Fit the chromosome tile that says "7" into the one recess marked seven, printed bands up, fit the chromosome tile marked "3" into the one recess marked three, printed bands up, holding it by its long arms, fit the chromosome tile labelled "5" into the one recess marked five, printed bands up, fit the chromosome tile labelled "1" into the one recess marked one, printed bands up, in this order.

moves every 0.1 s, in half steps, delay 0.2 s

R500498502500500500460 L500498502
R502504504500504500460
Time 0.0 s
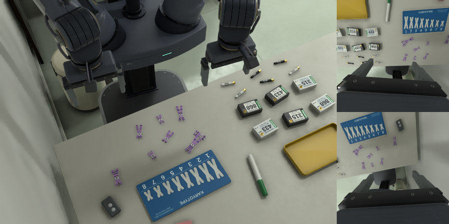C558 R450687383500600500405500468110e403614444 L532694402500600500405500468110e540616478

R508512508500510500460
R517528515500520500500
R527546521500532500500
R537564526500544500460
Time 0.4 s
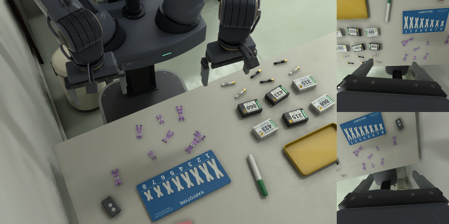C558 R452689384500600500403500475096e404614443 L532694402500600500405500468110e540616477

R546576532500554500464
R550580534498558500500
R550582536498558500500
R550580534500558498500
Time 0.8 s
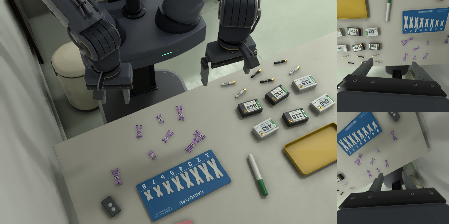C558 R461705389500600500401500510046e409615439 L532694402500600500405500468110e540616477

R548582534500560498500
R550582534500560500500
R550580536500558500500
R550584536500558498500
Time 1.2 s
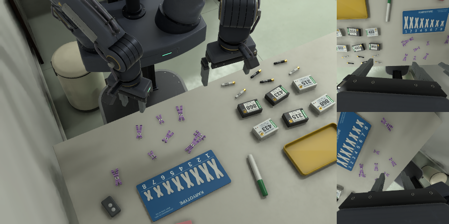C558 R471722396500600500413500550046e420617433 L532694402500600500405500468110e540616477

R548586534498558498500
R546588532498556500500
R539580528500548500500
R531566523500538498500
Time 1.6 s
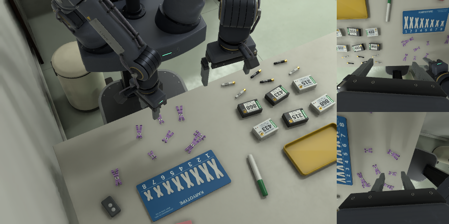C558 R481740402499600500440500580046e437622429 L532694402500600500405500468110e540616477

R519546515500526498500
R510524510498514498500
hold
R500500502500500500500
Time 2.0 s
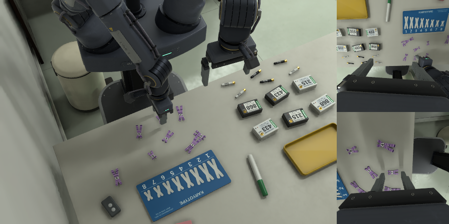C558 R486750406500600500458500591046e448627427 L532694402500600500405500468110e540616478

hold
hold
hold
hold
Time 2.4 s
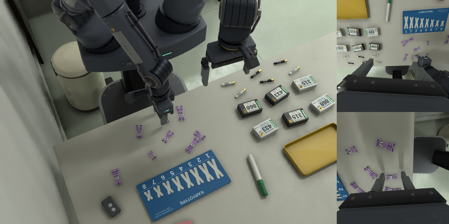C558 R486751406500600500458500591046e448627427 L532694402500600500405500468110e540616478

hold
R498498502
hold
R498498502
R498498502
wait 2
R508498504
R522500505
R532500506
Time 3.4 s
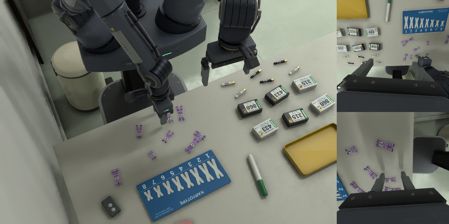C558 R486750406500600500458500591046e448627427 L532694402500600500405500468110e540616477

R534500506500498500500
R526500503
hold
hold
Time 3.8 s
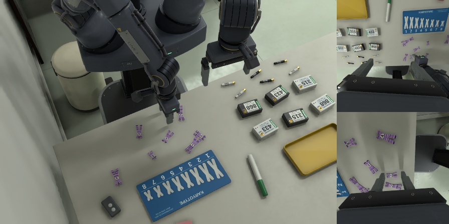C558 R492751407500600500457500590046e452628428 L532694402500600500405500468110e540616478

R498498502
hold
hold
R498504500e498506490
R498512500
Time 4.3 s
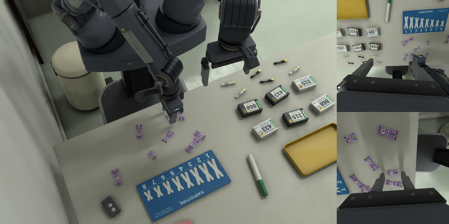C558 R493751407500600500457500590046e452628428 L532694402500600500405500468110e540616478

R498518500
R500516502
R500512502
R500506500
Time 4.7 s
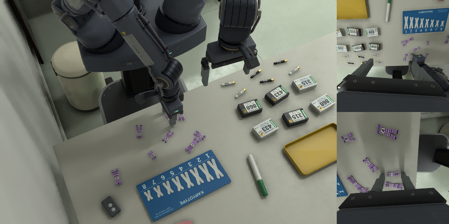C558 R493754407500600500457500590046e454630426 L532694402500600500405500468110e540616478

R498504500
hold
hold
R498498502500500500490
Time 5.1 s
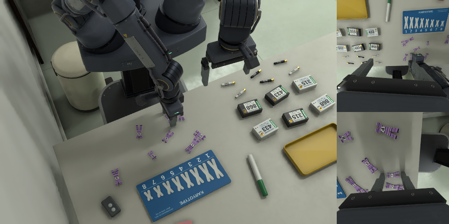C558 R493755406500600500457500590046e454631426 L532694402500600500405500468110e540616478

hold
hold
hold
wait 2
R500498502500500498496
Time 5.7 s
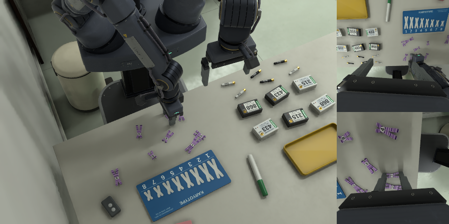C558 R493755406500600500457500590036e454631426 L532694402500600500405500468110e540616478

hold
R498498502500500500500
R498496500
R500490500
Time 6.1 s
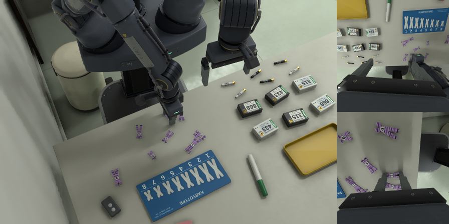C558 R493755407500600500457500590034e454631426 L532694402500600500405500468110e540616478

R500482500
R498478502
R498482502
hold
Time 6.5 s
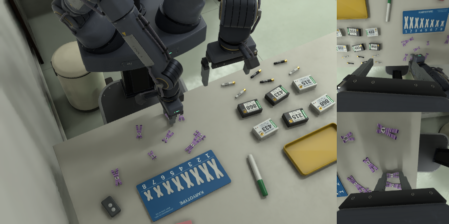C558 R493752406500600500457500590034e452629427 L532694402500600500405500468110e540616478

hold
hold
R498496492
R495490478
R492486454
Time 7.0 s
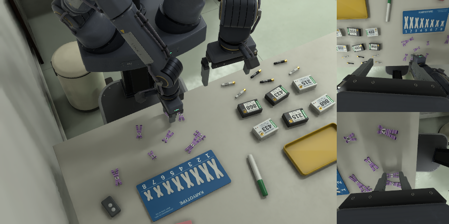C558 R493751406500600500457500590034e452629427 L532694402500600500405500468110e540616478

R491482432500498500500
R490484412
R487488402
R487494398
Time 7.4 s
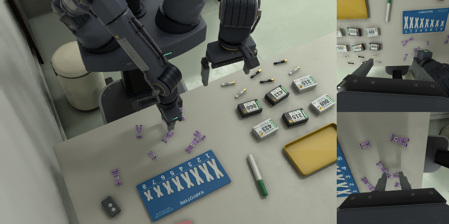C558 R492748393500600501456500590034e448631422 L532694402500600500405500468110e540616478

R487496397498498500500
R487498397e486544453
R487500398
R485500401500498500500
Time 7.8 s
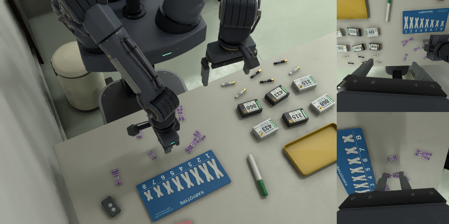C558 R489747372500600500455500590034e445638413 L532694402500600500405500468110e540616478

R487500402
R488504408
R490510422
R493516444
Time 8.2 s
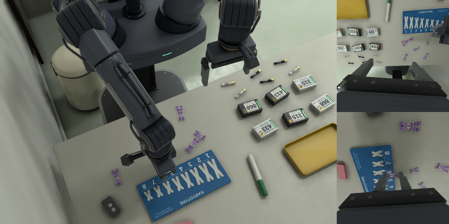C558 R486748352500600501455499589034e444649405 L532694402500600500405500468110e540616478

R496520464498498498500
R497518486
R498514496
hold
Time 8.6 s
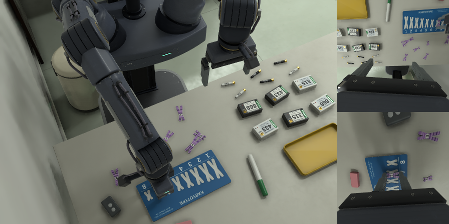C558 R485751343501600500454500589034e445657401 L532694402500600500405500468110e540616478

R500502502
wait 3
R498498502500502500500
R498500502
R498502502
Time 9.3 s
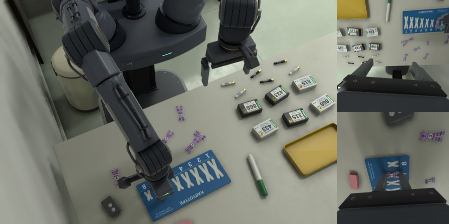C558 R485753343501600500454500589034e445658400 L532694402500600500405500468110e540616478

R498504502
hold
R500502502
hold
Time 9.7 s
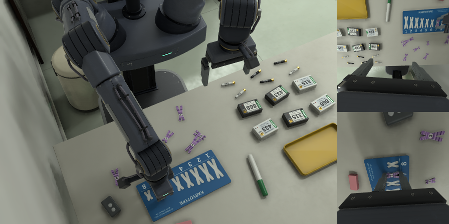C558 R485753343501600500455500589034e445658400 L532694402500600500405500468110e540616478

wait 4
R500500502500500500508
hold
hold
hold
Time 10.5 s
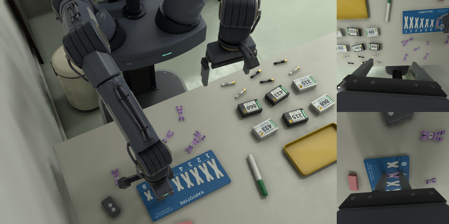C558 R485754343500600500455500589036e446658400 L532694402500600500405500468110e540616478

hold
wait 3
R498492502
R498486502
R492476504500490500500
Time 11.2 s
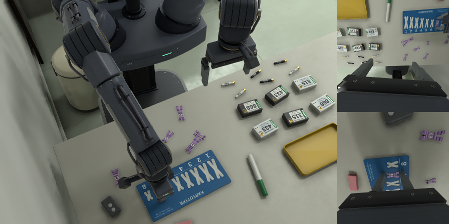C558 R485753343500600500455500589042e445658400 L532694402500600500405500468110e540616478

R481470511500476500492
R463472518500456500500
R447478523500436500500
R433488527500416500500
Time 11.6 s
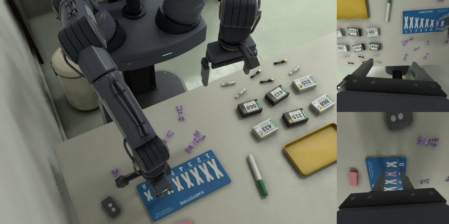C558 R482748345500600500440500580042e441653402 L532694402500600500405500468110e540616478

R423496532500404500500
R420502536500400500500e418478502
R422506536500402500500
R429510531500410502500
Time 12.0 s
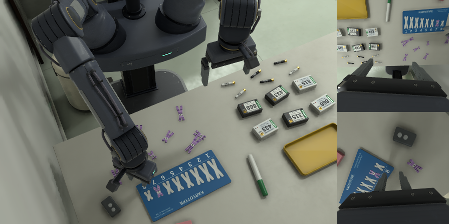C558 R467747351500600500404500528034e426646403 L532694402500600500405500468110e540616478

R437512527500420502500
R455512520502442500500
R473508513502464500500
R488504507500482500500
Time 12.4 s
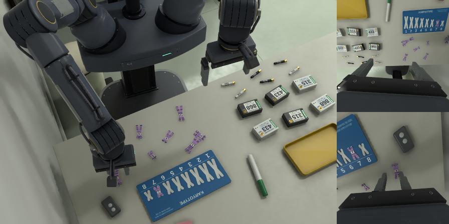C558 R454750356500600500404500473034e414644404 L532694402500600500405500468110e540616478

R496500504
hold
hold
R500506502
R498512502
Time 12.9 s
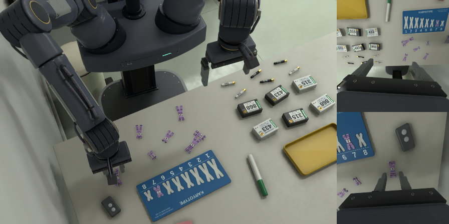C558 R453751357500600500406500466034e413644405 L532694402500600500405500468110e540616478

R498516502
R498516502500502500500
R500512502
R500506502
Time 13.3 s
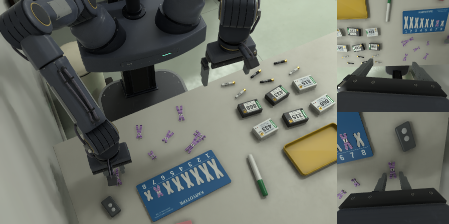C558 R452753357500600500406500466034e414645403 L532694402500600500405500468110e540616478

hold
hold
R500500502500500500488
hold
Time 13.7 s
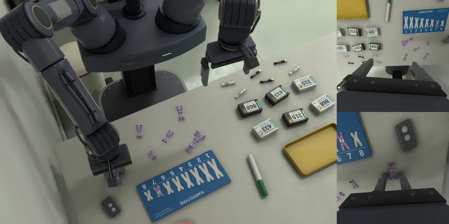C558 R452755357500600500406500467034e414646403 L532694402500600500405500468110e540616478

hold
hold
R500498502500500500496
hold
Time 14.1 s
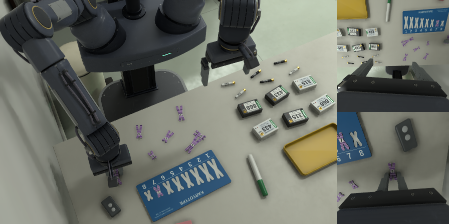C558 R452755357500600500406500467022e414646403 L532694402500600500405500468110e540616478

R500496502
R500494502
R500490502
R500482502
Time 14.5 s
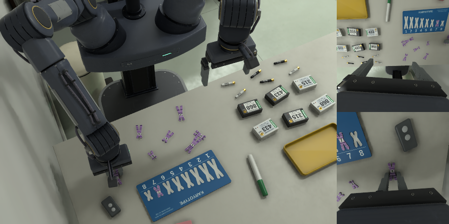C558 R452755357500600501406500467021e414646403 L532694402500600500405500468110e540616478

R500476502
R500482502
hold
hold
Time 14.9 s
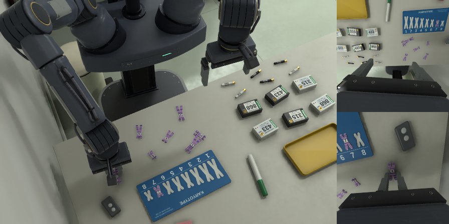C558 R452751357500600500406500467021e413644405 L532694402500600500405500468110e540616478

R512496501
R526490501500498500500
R554484501500496500500
R576482502498496500500
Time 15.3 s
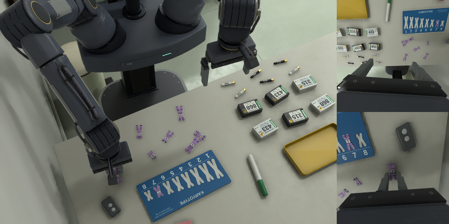C558 R455750357500600501406500466021e415644404 L532694402500600500405500468110e540616478

R598484503498494500500
R610488503500494500500
R616492502500494500500e571534487
R618496502498494500500
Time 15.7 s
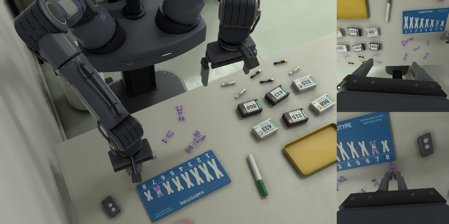C558 R474747357500600500407500463021e426646403 L532694402500600500405500468110e540616478

R618498504498492498500
R616500504500492498500
R604504503500494500500
R590510502498496500500
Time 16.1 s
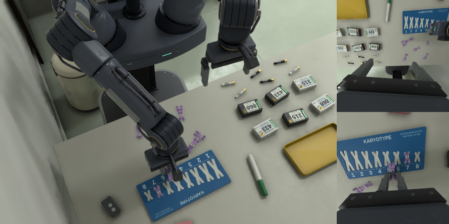C558 R498747357500600500409500458021e442654401 L532694402500600500405500468110e540616478

R564516501498496498500
R538520502
R516518501
R506516502
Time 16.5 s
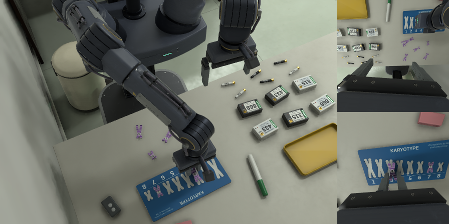C558 R512750357500600500410500456021e454663402 L532694402500600500405500468110e540616478

hold
hold
hold
hold
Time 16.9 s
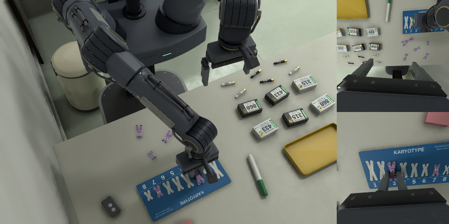C558 R513752357500600499410500456021e455664402 L532694402500600500405500468110e540616478

hold
R496500500
R496502500
hold
R498504502
R498504502
R498504502
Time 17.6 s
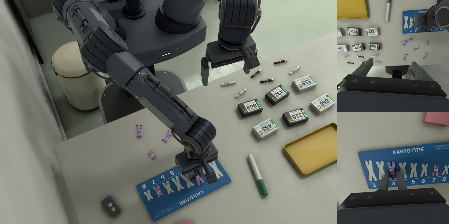C558 R513753357501600499410500456021e455664402 L532694402500600500405500468110e540616478

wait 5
R498500502500500500508
hold
hold
hold
hold
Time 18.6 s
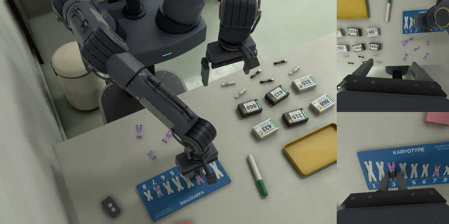C558 R513754357500600500410500456021e455665402 L532694402500600500405500468110e540616478

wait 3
R498494500
R498486502
R494474508500496500500
R489470521500492500527
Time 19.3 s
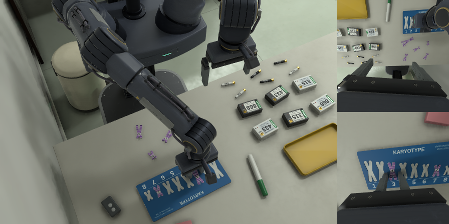C558 R512753357500600500410500456029e455664402 L532694402500600500405500468110e540616478

R478472535500484500500
R466478552500476500500
R455486566500470500500e450448504
R451494572502466500500
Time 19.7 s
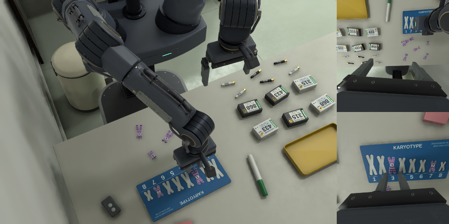C558 R510748362500600500414500448036e449655404 L532694402500600500405500468110e540616478

R448502577502464502500
R448506579500464502500
R453510572500468500500
R461512560502472500500
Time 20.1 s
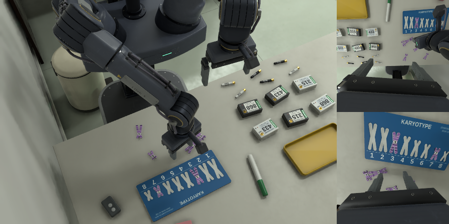C558 R500748377500600500429500429056e439645406 L532694402500600500405500468110e540616478

R472512543502480500500
R481508527500488500500
R491504514
hold
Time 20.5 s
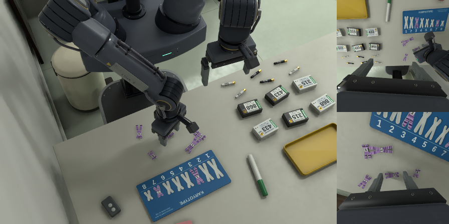C558 R493750388500600500443500418056e435641407 L532694402500600500405500468110e540616478

hold
hold
hold
R500506502
R500514502500498500500
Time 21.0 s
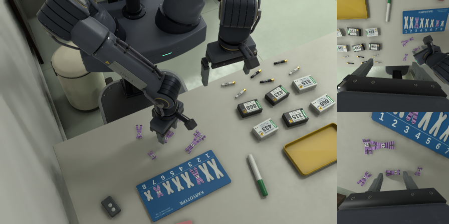C558 R492751389500600500444500417056e435641408 L532694402500600500405500468110e540616478

R498518502
R498516502
R498512502
R498508502
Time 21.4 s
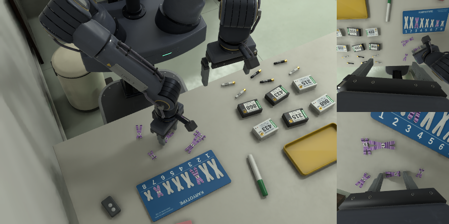C558 R492754389500600500445500417056e436643407 L532694402500600500405500468110e540616478

hold
hold
R500498500
R500498500500500500489
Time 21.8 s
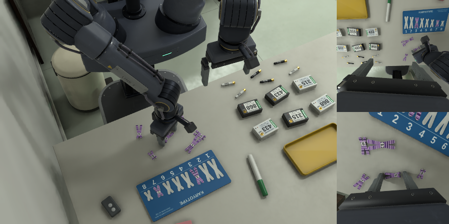C558 R492755389500600500444500417056e437643406 L532694402500600500405500468110e540616478

hold
hold
hold
hold
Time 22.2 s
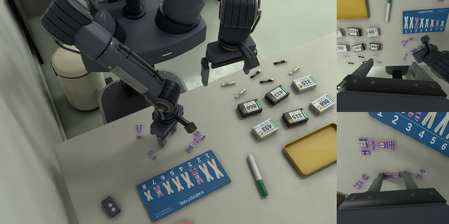C558 R492755389500600500444500417056e437644406 L532694402500600500405500468110e540616478

hold
R500500502500500500496
hold
hold
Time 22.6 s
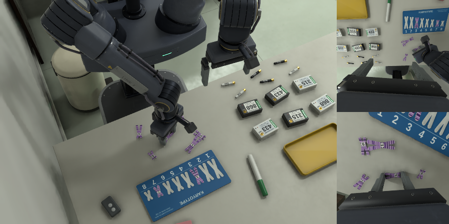C558 R492755389500600500444500417045e437644406 L532694402500600500405500468110e540616478

hold
R500498502
R500494502
R498486502
R498478502
R498478502
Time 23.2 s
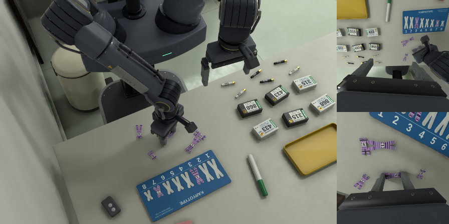C558 R492754389500600500444500417044e436643407 L532694402500600500405500468110e540616478

hold
hold
hold
R502494490500492500500
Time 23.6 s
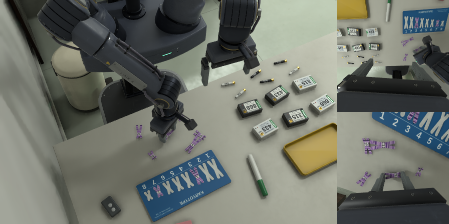C558 R492751389500600500445500417044e436642407 L532694402500600500405500468110e540616478

R503490478500482500500
R506484458500468500500
R511482439500452500500
R516484417500438500500
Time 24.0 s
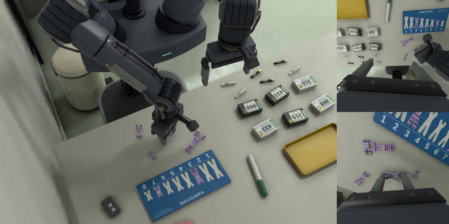C558 R493750385500600500455500411044e435643406 L532694402500600500405500468110e540616478

R518488409500430500500
R517492405500426500500
R518498407498426500500
R518504411498432500500e523574473
